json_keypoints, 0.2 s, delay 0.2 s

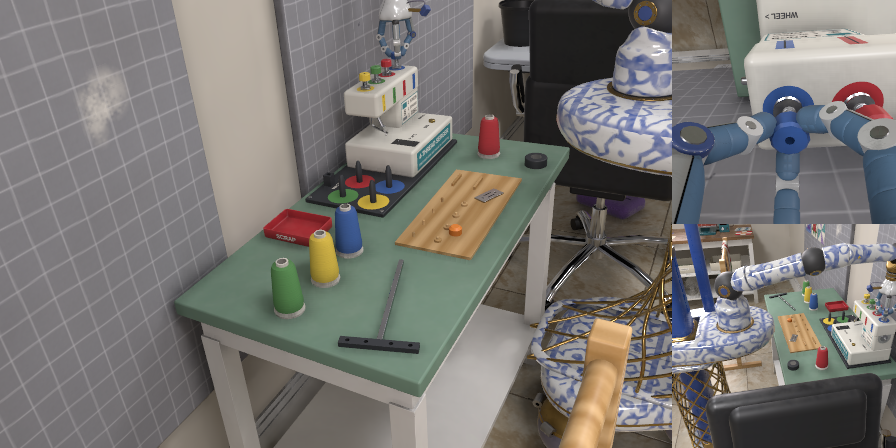R 699 -79 1002, 1 0 -100, 54 84 0, 20, tips 0 -15 145, 19 8 145, -14 12 145. Base. Camera -97 1457 1470, 49 -71 -50, -85 -52 -10
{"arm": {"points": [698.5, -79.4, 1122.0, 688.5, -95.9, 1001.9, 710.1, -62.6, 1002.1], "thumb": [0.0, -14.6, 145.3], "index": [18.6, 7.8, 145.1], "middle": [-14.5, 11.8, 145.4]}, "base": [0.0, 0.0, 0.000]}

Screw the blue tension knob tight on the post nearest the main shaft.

{"arm": {"points": [695.4, -78.8, 1120.0, 683.8, -79.0, 1000.0, 708.4, -77.8, 1000.1], "thumb": [1.0, 4.2, 134.4], "index": [-12.3, -1.1, 126.1], "middle": [9.8, -6.0, 128.2]}, "base": [0.1, 0.1, 0.000]}
